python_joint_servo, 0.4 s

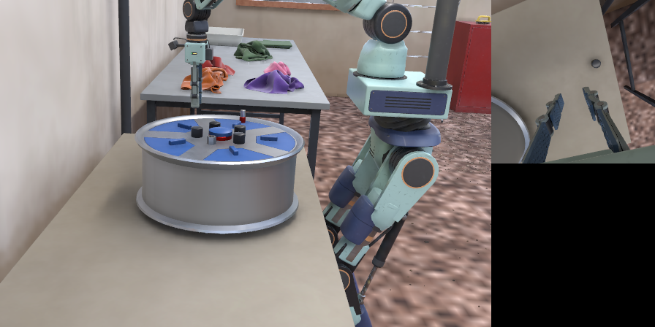R joints -7 59 -45 84 45 58 -45, 563 -200 175, -2 0 -100, -8 -100 0, 44. Torso joints 385. Base. Camera 410 1549 567, -1 -94 -33, -100 -1 5
arm.servo_j([-0.127, 1.026, -0.784, 1.461, 0.790, 1.008, -0.782])
arm.gripper.move(0.044)
torso.move(0.385)
base.move(0.000, 0.000, 0.000)

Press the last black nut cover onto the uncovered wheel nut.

arm.servo_j([0.091, 1.247, -0.730, 1.157, 0.819, 1.030, -0.811])
